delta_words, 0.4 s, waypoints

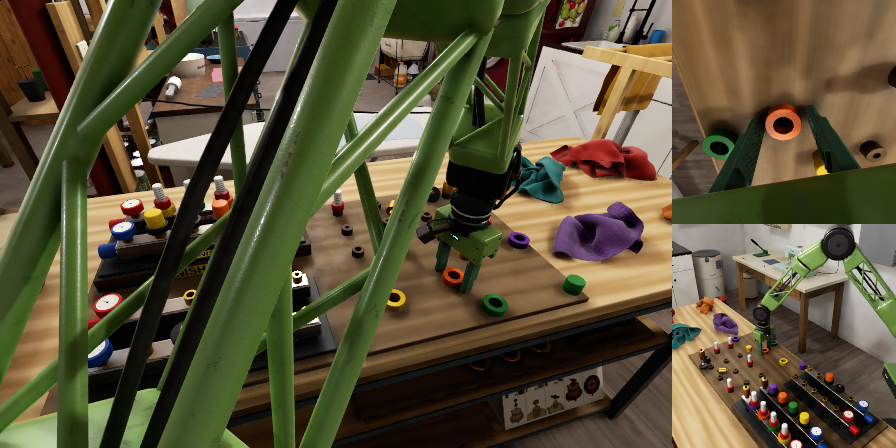R 224 489 493, 0 100 0, -50 0 86, 55. Base. Camera 1367, 0 59 81, 100 0 0

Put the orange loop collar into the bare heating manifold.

R right 0 tipaway 0 close 20 B500500500
